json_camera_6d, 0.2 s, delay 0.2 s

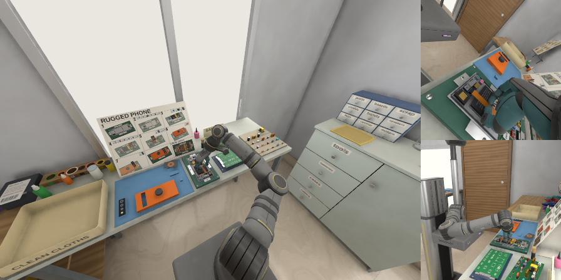R -43 144 725, 0 78 63, -89 29 -35, 0, tips 14 29 90, 15 47 92, 6 37 58. Base. Camera 1440, 0 -78 -63
{"arm": {"position": [-0.043, 0.144, 0.725], "rotation": [0.458, 0.558, -0.692, -0.889, 0.290, -0.354], "gripper": 0.000, "thumb": [0.014, 0.029, 0.090], "index": [0.015, 0.047, 0.092], "middle": [0.006, 0.037, 0.058]}, "base": [0.000, 0.000, 0.000]}

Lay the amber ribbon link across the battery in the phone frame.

{"arm": {"position": [-0.042, 0.145, 0.725], "rotation": [0.458, 0.558, -0.692, -0.889, 0.290, -0.354], "gripper": 0.005, "thumb": [0.014, 0.026, 0.090], "index": [0.015, 0.051, 0.092], "middle": [0.005, 0.037, 0.057]}, "base": [0.000, 0.000, 0.000]}
